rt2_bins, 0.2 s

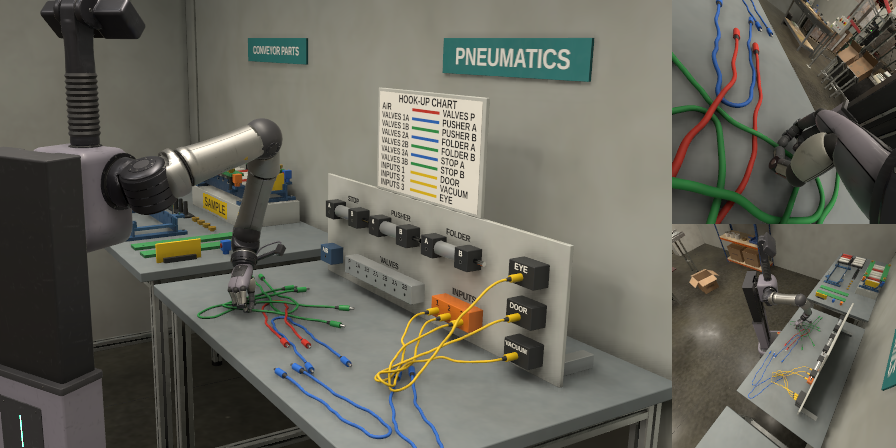R 326 -219 855, 5 -20 -98, -98 -22 0, 0, tips 14 31 91, 16 44 93, 5 37 55, -8 34 49. Base. Camera -1099 -1292 1488, 84 49 -23, 51 -86 1

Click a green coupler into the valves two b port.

0 128 129 131 128 128 128 255 128 128 128 128 128 128 128 129 126 128 128 128 128 128 128
